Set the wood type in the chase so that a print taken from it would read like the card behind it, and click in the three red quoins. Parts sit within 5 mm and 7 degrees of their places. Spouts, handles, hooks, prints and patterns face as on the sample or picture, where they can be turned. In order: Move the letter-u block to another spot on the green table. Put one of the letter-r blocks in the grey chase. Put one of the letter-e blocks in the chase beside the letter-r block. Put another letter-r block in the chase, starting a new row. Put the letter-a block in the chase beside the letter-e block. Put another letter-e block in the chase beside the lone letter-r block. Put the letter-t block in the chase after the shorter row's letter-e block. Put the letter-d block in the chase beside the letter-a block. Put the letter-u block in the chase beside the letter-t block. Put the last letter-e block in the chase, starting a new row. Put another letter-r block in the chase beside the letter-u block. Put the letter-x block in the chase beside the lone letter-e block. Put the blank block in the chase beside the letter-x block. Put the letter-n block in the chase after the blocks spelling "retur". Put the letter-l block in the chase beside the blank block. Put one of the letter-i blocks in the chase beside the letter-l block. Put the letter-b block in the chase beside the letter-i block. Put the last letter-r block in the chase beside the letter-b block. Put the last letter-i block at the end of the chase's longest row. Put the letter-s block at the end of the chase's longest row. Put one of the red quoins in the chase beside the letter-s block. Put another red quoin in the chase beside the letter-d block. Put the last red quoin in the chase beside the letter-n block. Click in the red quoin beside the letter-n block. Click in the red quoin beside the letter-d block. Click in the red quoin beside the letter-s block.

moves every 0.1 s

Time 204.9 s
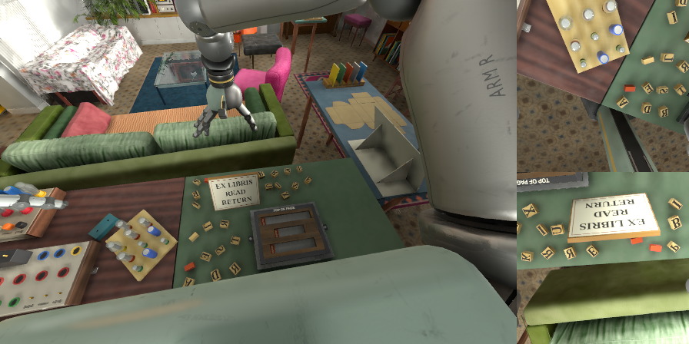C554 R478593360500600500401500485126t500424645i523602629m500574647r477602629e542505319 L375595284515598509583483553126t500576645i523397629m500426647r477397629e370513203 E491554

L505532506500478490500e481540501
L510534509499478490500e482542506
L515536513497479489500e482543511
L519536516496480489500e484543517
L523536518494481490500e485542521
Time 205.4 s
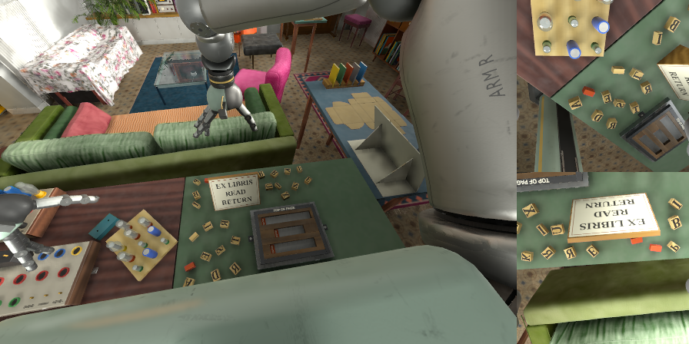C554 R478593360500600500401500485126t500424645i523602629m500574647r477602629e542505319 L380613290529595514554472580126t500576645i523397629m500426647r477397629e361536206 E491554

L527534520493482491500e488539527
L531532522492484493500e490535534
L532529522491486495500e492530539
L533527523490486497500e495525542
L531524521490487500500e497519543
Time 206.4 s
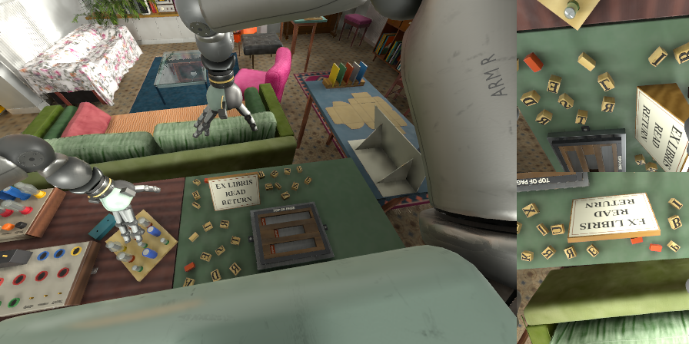C554 R478593360500600500401500485126t500424645i523602629m500574647r477602629e542505318 L407641313529596502502497600126t500576645i523397629m500426647r477397629e357556247 E491554

L505506512496492510500e508488535
Re497502501 L501504511497492510500e510487531
L498502510498492510500e510486527
L496500509499493510500e510487524
L495498508500494509500e508487519
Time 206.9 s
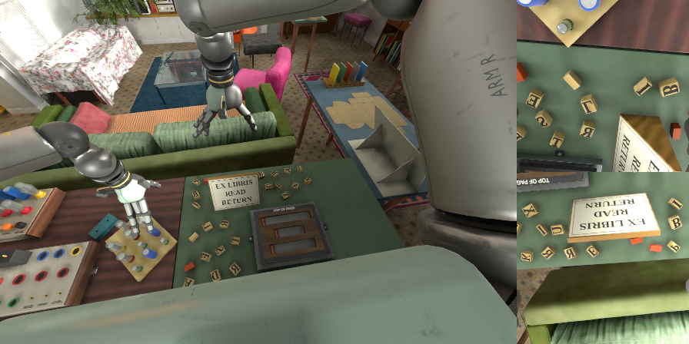C554 R478593359500600500401500485126t500424645i523602629m500574647r477602629e542505318 L407644320509600499485502599126t500576645i523397629m500426647r477397629e362548262 E491554

L495498506500495507500e507490515
L496498504500497505500e506492512
L498498502501498504500
hold
L501499499
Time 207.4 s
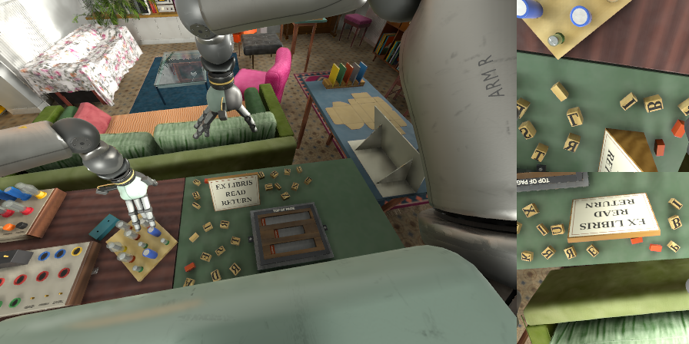C554 R478594359500600500401500485126t500424645i523602629m500574647r477602629e542505318 L404645323500600500479500598126t500576645i523397629m500426647r477397629e364546267 E491554

hold
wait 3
L502498498
hold
L502498498
hold
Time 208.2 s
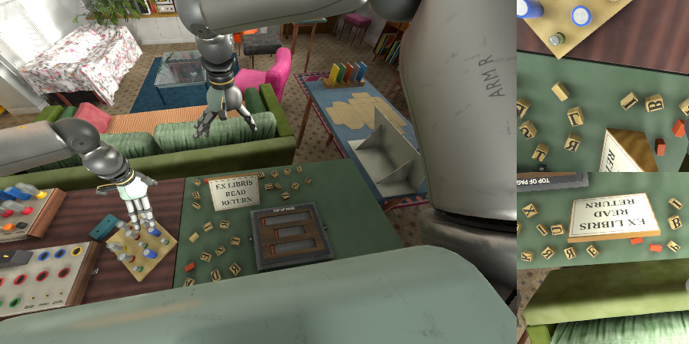C554 R478594359500600500401500485126t500424645i523602629m500574647r477602629e542505318 L405644322500600500480500598126t500576645i523397629m500426647r477397629e364546267 E491554

hold
R503503499500498500500t500501500m500499500 Lt500499500m500502500
R506510500500494501500t500505500m500495500 Lt500495500m500505500
R512524502501487502500t500508500m500492500 Lt500492500m500508500
R519537504501480502500t500510500m500490500 Lt500490500m500509500
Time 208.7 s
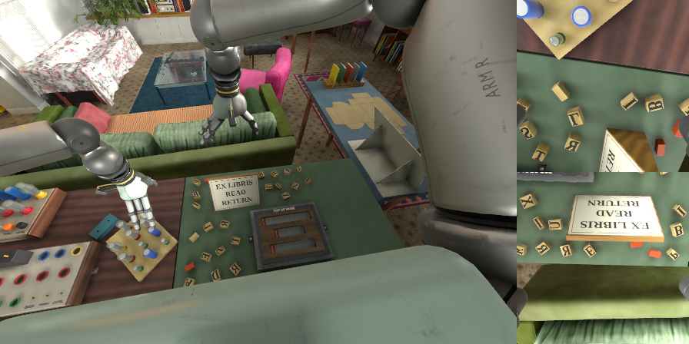C554 R481602361498600501404499471118t500431645i523602629m500567647r477602629e545507321 L405644322500600500480500598119t500569645i523397629m500433647r477397629e364546267 E491554

R522547505501475503500t500510500m500490500 Lt500490500m500510500
R524551506501473504500t500509500m500490500 Lt500491500m500510500
R523552506501472504500t500507499m500490499 Lt500493500m500511500
R523553506500472504500t500506499m500489499e517532514 Lt500494500m500511500
R522553506500472504500t500506500m500489500e519541515 Lt500494499m500511500
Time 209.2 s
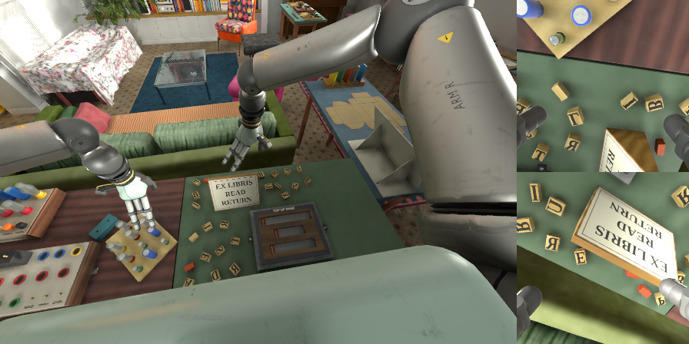C554 R493630364492600499432494427091t500442645i523602629m500551646r477602629e556520328 L404644322500600500480500598091t500558646i523397629m500449647r477397629e364545266 E491554

R523554507500472504500t500507500m500489500e520548515 Lt500493499m500511500
R524556507499472504500t500508500m500489500e517552513 Lt500493499m500511500
R523556507499472504500t500509500m500489500e512550509 Lt500492500m500512500
R523557507499471504500t500509499m500488500e505548506 Lt500491500m500511500
R523558507499471504500t500509499m500489500e499549503 Lt500491500m500505500
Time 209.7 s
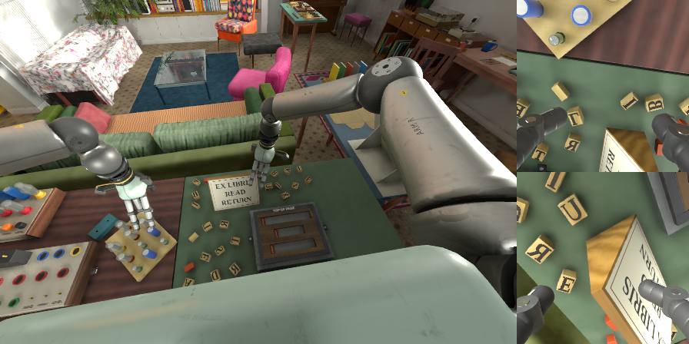C554 R505662369487599491481488403063t500453645i523602629m500534647r477602629e564546334 L404644322500600500480500598064t500547645i523397629m500466647r477397629e364545266 E491554

R522558507498472503500t500509500m500495500e490551500 Lt500491500m500504500
R521556506498473503500t500509500m500496500e484551497 Lt500491500
R518548505499478503500t500510500e482545496 Lt500491500
R513536504500484502500t500511500e480535495 Lt500498500m500506499
R507520501500491501500t500503500m500494499 Lt500490498i500503502m500518495r500503502
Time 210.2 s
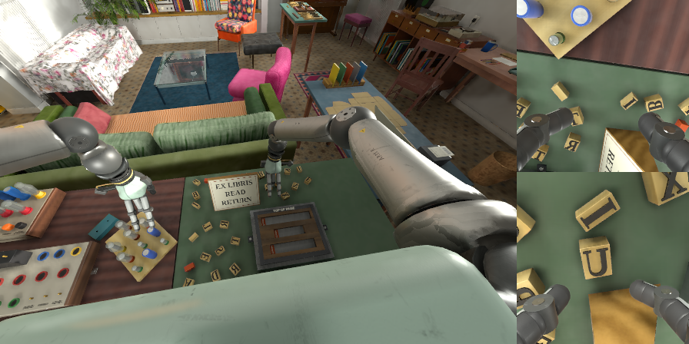C554 R514687372489598483519485403047t500465645i523602629m500529647r477602629e557570332 L404644322500600500480500598051t500538645i523397629m500469647r477397629e364545266 E491554

R503507499t500510498i500498502m500482495r500498502 Lt500498500i500501500m500499500r500501500
R501500499501499500500t500502500i500500499m500501500r500500499 Lt500497500i500499499r500499499
Rt500503500m500501501
Ri500502498m500509503r500502498
Ri500502498m500505501r500502498
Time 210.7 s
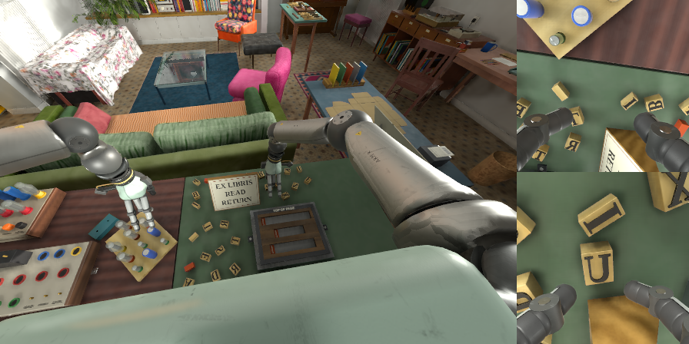C554 R515689372489598483523485404037t500470644i523599632m500525646r477599632e556572332 L404644322500600500480500598048t500534645i523397629m500469647r477397629e364545266 E491554

hold
hold
R502498498
R502498497i500503498r500503498
hold
Ri500504496r500504496
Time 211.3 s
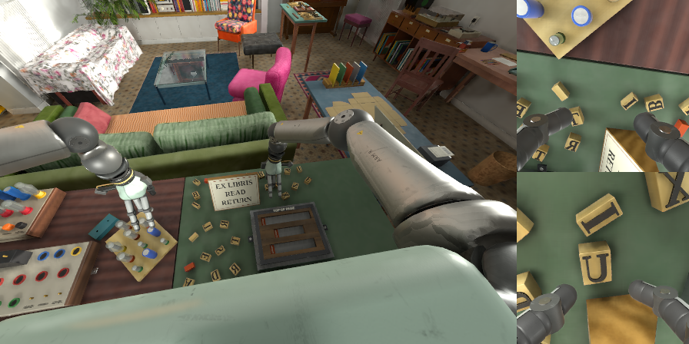C554 R515689372489598483523485404040t500470645i523600632m500528647r477600632e557572332 L404644322500600500480500598048t500534645i523397629m500468647r477397629e364545266 E491554

hold
Ri500502498r500502498
R502501499
R502504499
R501511498t500503500m500496500
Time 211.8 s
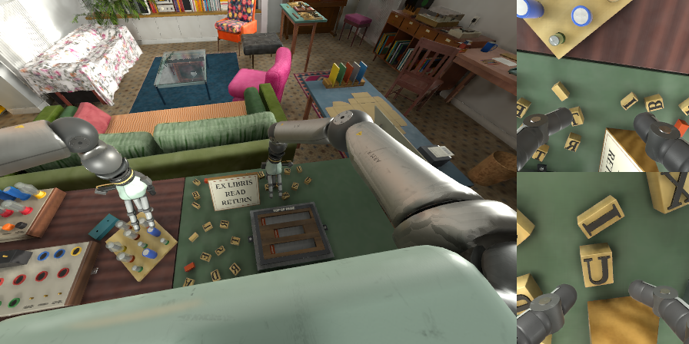C554 R515690372489598483523485404040t500470645i523603629m500528647r477603629e556573332 L404644322500600500480500598048t500534645i523397629m500468647r477397629e364545266 E491554

R501520498500499500500t500506500m500493500
R501521499t500509500
R501514500t500504500m500495500e485521493
R502507499t500504500m500495500
Rm500499500
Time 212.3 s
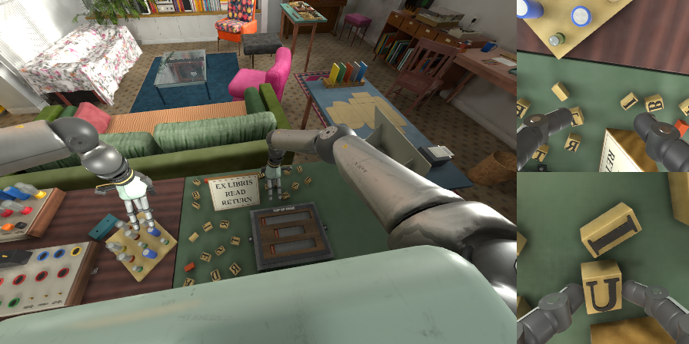C554 R515698372490598482523485404027t500477645i523603629m500522647r477603629e551581329 L404644322500600500480500598048t500534645i523397629m500468647r477397629e364545266 E491554

Ri500498502m500495498r500498502
Ri500495504r500495504
Rt500503499i500494505m500494498r500494505
Ri500494505m500495499r500494505
R501492498i500495504r500495504
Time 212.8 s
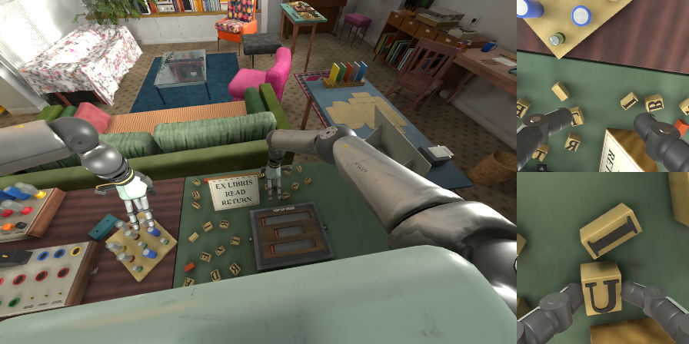C554 R515698372490598483523485404026t500477645i523598633m500521646r477598633e551581329 L404644322500600500480500598048t500534645i523397629m500468647r477397629e364545266 E491554

R501481498i500494504r500494504
R502472499
R505468499500501500500
R511471503500507500500
R521482507500515500500
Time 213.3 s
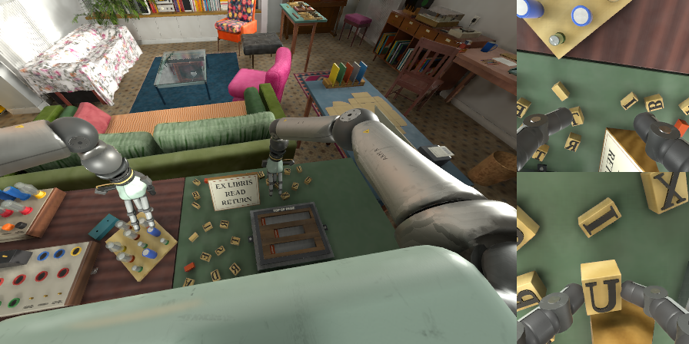C554 R516686372489598483521486403026t500477645i523591638m500521646r477591638e561571332 L404644322500600500480500598048t500534645i523397629m500468647r477397629e364545266 E491554

R530494511499521500500
R537504515499526501500
R536514515500526501500
R530525511500521500500
R518526506500513500500
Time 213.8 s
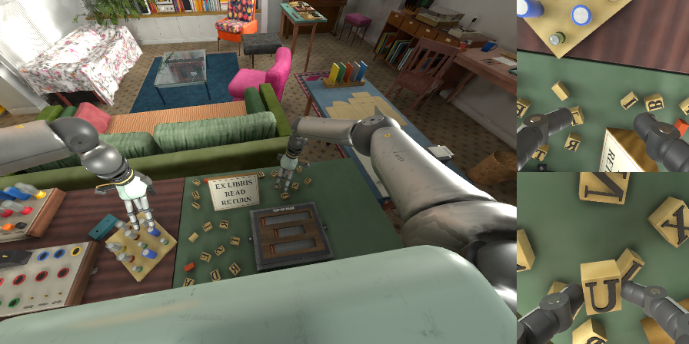C554 R534690380482598489476485404026t500477645i523591638m500521646r477591638e571576330 L404644322500600500480500598048t500534645i523397629m500468647r477397629e363545266 E491554

R507517502501506500500
R501507500
R501502499
R501500499500500500500
hold
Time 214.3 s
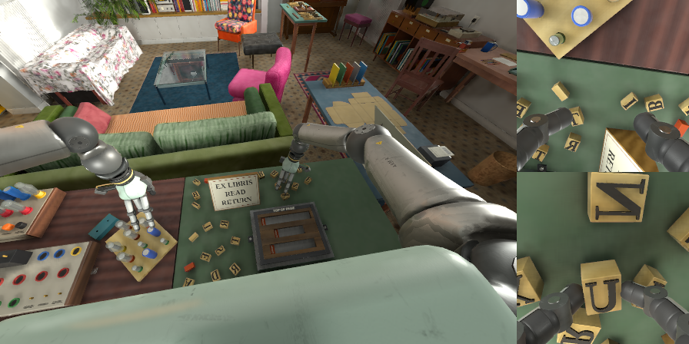C554 R536695381482598490471485405026t500477645i523591638m500521646r477591638e570580329 L404644322500600500480500598048t500534645i523397629m500468647r477397629e364545266 E491554

hold
R501500498
R501501498
R500504498500500499500
R500506498
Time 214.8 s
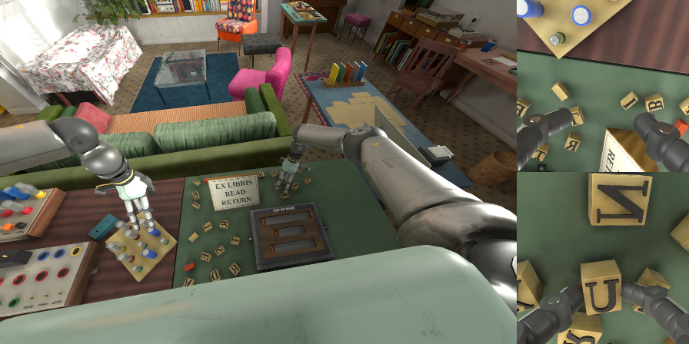C554 R536697381483598490471485405026t500477645i523591638m500521646r477591638e568581329 L404644322500600500480500598048t500534645i523397629m500468647r477397629e363545266 E491554

R500505498500500499500
R501503498m500497499
R501501499t500501500m500499500
Rt500499500m500501500
R501499498
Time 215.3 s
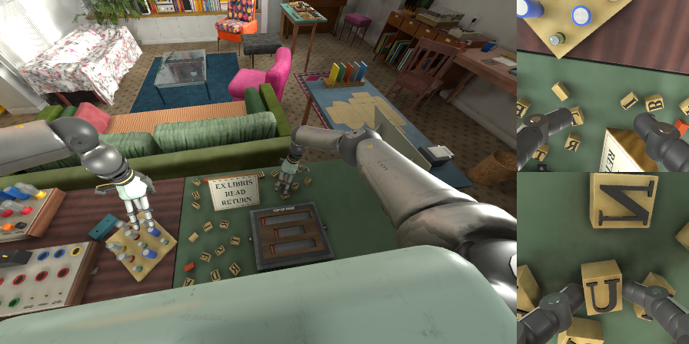C554 R536698381483598490471486405028t500477645i523591638m500522647r477591638e566583328 L404644322500600500480500598048t500534645i523397629m500468647r477397629e364545266 E491554

Rt500498500m500501500
hold
Rt500497500m500503500
Rt500495500i500504498m500505500r500504498
Ri500507495m500505500r500507495
Ri500508494r500508494
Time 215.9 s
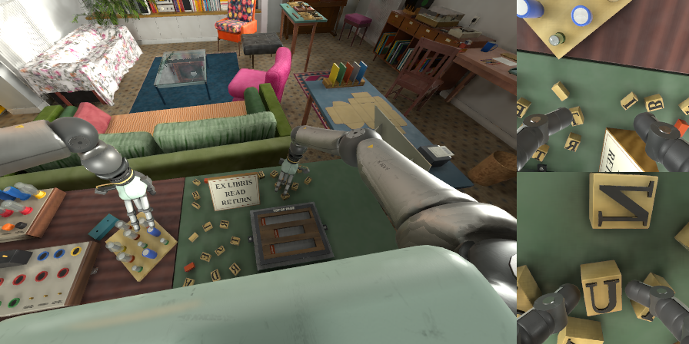C554 R536699381483598490471486405037t500472645i523595636m500526647r477595635e566583328 L404644322500600500480500598048t500534645i523397629m500468647r477397629e364545266 E491554

Ri500507495r500507495
Rt500499500i500505496r500505496
hold
Ri500501499r500501499
R501498498
R501494498
R501488498i500502498r500502498
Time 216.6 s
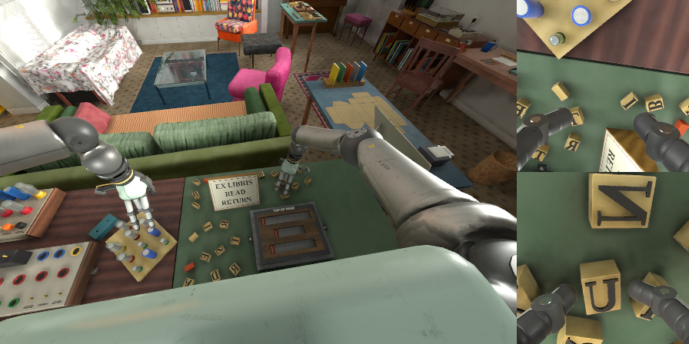C554 R536698381483598490471486405040t500471645i523601631m500528647r477601631e567582329 L404644322500600500480500598048t500534645i523397629m500468647r477397629e364545266 E491554

R501478498
R501472496t500498500m500502500
R495476487500497500500t500496500m500504500
R489486475500493499500
R480493462501489499500
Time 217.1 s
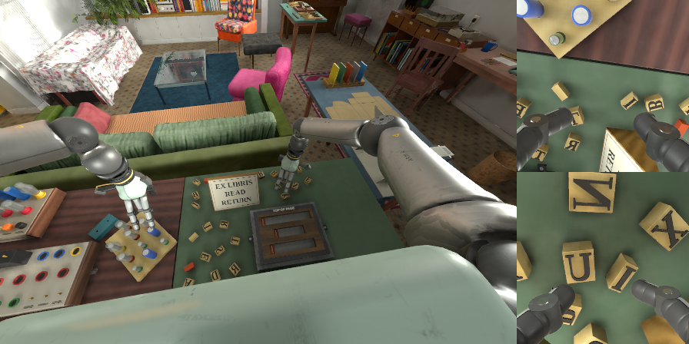C554 R533687376484598490475486404045t500468645i523601631m500531647r477601631e577574329 L404644322500600500480500598048t500534645i523397629m500468647r477397629e363545266 E491554

R474494451501486498500
R471495445501484498500
R471495445502484498500
R471495445502484498500
R471496446501484498500
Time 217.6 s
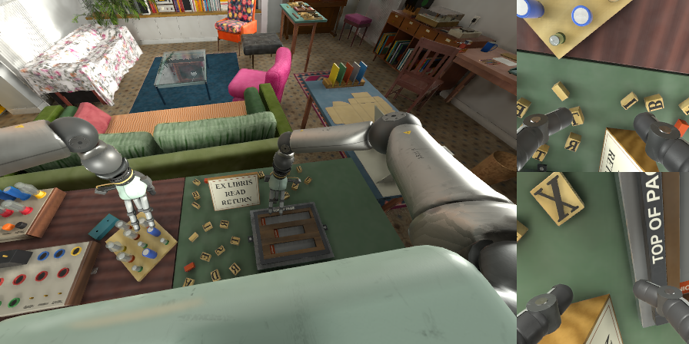C554 R518685348491599490503490401047t500467645i523601631m500532647r477601631e580572329 L404644322500600500480500598048t500534645i523397629m500468647r477397629e364545266 E491554

R471498445501484499500
R471499445502484499500
R471499445502483499500e469505504
R471500445502484498500e463507503
R471501445502484499500e459509501
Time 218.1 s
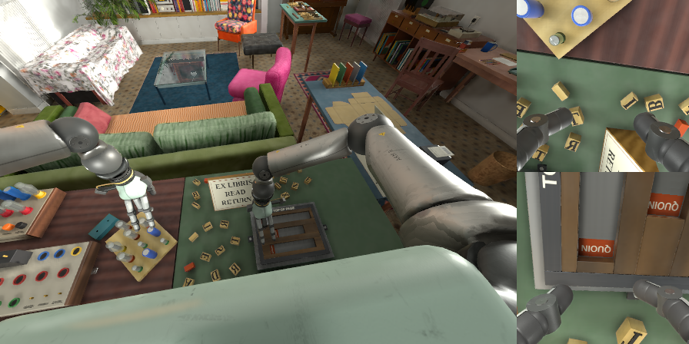C554 R503684321497600492531493405047t500467645i523601631m500532647r477601631e566575331 L404644322500600500480500598048t500534645i523397629m500468647r477397629e364545266 E491554

R472502446502484499500
R472503445502484499500
R472504446502484500500
R472504446502484500500
R474504449503485499500
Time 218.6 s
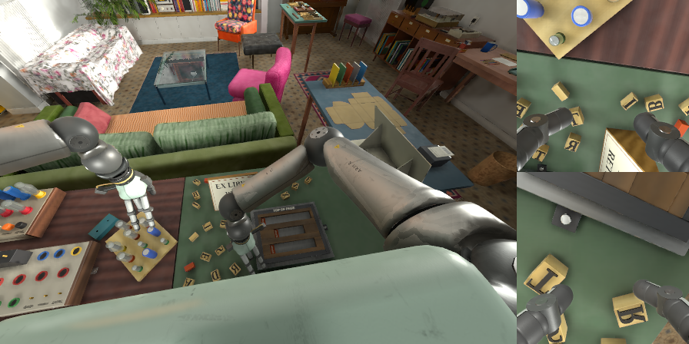C554 R485686288500600496561496421047t500467645i523601631m500532647r477601631e540582327 L405644322500600500480500598048t500534645i523397629m500468647r477397629e364545267 E491554

R478505458502488500500
R484505469501491500500
R493503483501495500500
R499502495
R501501499
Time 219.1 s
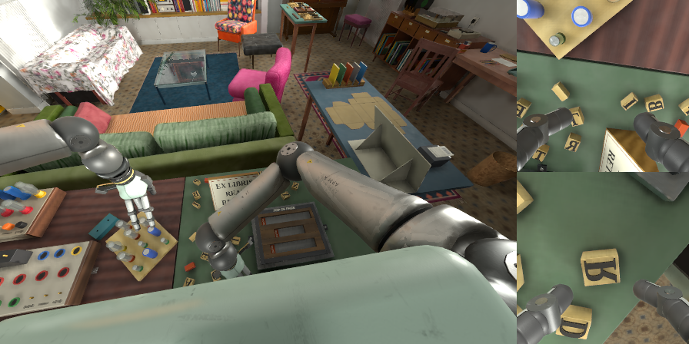C554 R477688275501600499572498430047t500467645i523601631m500532647r477601631e526587321 L405644323500600500480500598048t500534645i523397629m500468647r477397629e365545267 E491554

hold
hold
hold
R501503499500499500500
R501508500t500501500i500502498m500498500r500502498
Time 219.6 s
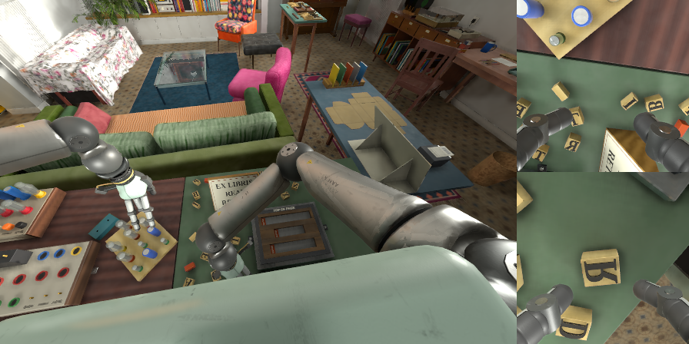C554 R477689274501600499572498430047t500467645i523601631m500532647r477601631e525587320 L405644323500600500480500598048t500534645i523397629m500468647r477397629e364545267 E491554

R501515500500499500500t500505500m500495500
R501521500t500508500m500495500
R501518500500499501500t500505500i500502498m500494500r500502498
R500511499t500505500m500494500e505509497 L502500498500499500500
Rt500502500m500498500e504506498 L507504494500496499500
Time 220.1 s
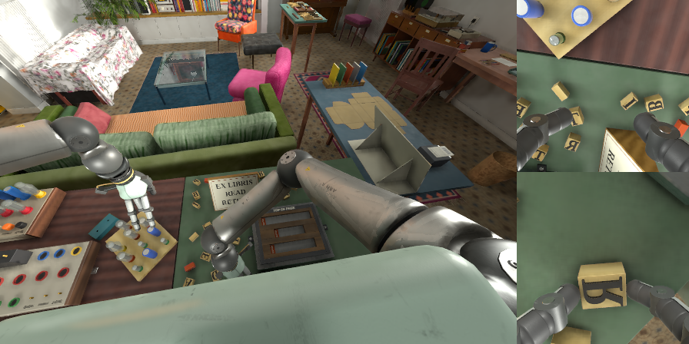C554 R477698275501600499573498432035t500473645i523600631m500525647r477600631e526592318 L405644322500600500479500598048t500534645i523397629m500468647r477397629e364545267 E491554

R501501499500500500500t500503499i500501499m500495498r500501499 L512509489500492499500
Ri500499501r500499501 L518513484500488498500
Rt500504499i500498502m500494498r500498502 L522517480500485497500
R502499499i500498502m500495499r500498502 L524519478501483497500
R502496499 L526520477501482497500e499510498
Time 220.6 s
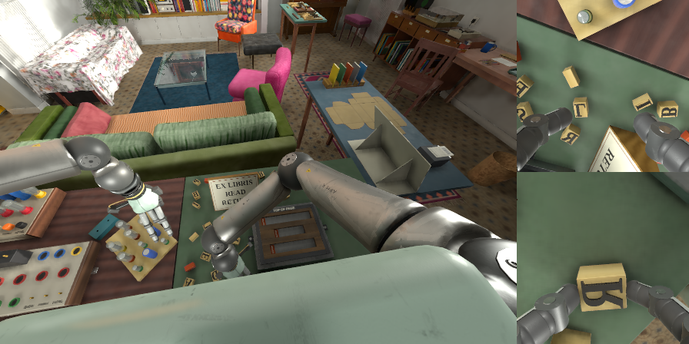C554 R477699275501600499573498432033t500474645i523598633m500524646r477598633e527593318 L413651315504600501460501591048t500534645i523397629m500468647r477397629e363551266 E491554

R501487500i500498501r500498501 L526521477501482497500e499510500
R501477500 L525522477502483497500
R503470501 L525523477502483497500
R508469503500502500500 L525524477502483497500
R520477509499505499500 L526525477502483497500
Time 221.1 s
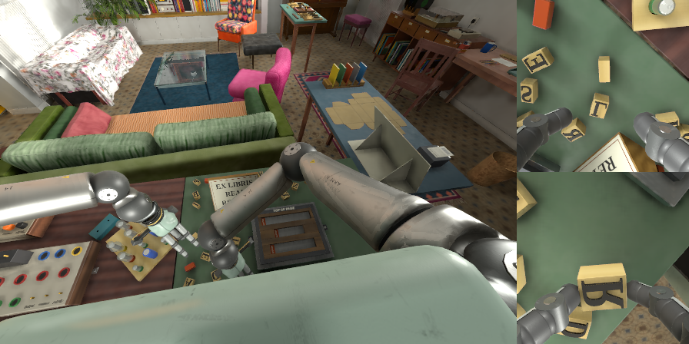C554 R478688275501600498573498431033t500474645i523592638m500525646r477592638e528587322 L427664303509599506431501573048t500534645i523397629m500468647r477397629e364559266 E491554

R534487517498509498500 L525526478503483497500
R546491524498512498500 L525527478503483498500
R553493528498514499500 L525528478503483498500e509525508
R555495530498515499500 L525528478503483498500
R557496530498516498500 L523528478503484498500
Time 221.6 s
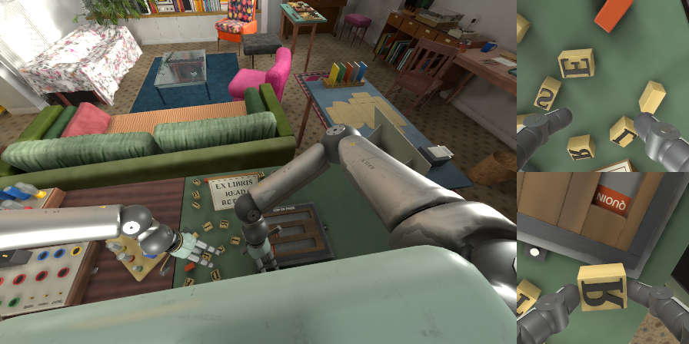C554 R503681289503600494554494416033t500474645i523592638m500525646r477592638e557580330 L441681290510598515410502543048t500534645i523397629m500468647r477397629e368572270 E491554

R555497528498515498500 L517522483502488499500
R556499528498515498500 L511516488501492499500
R555502529497515499500 L506508494
R555504529497515499500 L502502497501499500500
R551505528498514499500
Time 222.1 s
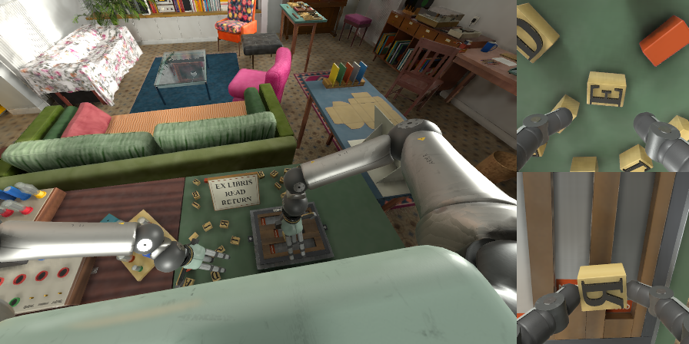C554 R533682306503599488527488405033t500474645i523592638m500525646r477592638e594573324 L446688285509598519405502531048t500534645i523397629m500468647r477397629e370581270 E491554

R545504524498512499500 L501500499
R530503516499508500500
R515501508500505500500
R506500502
hold
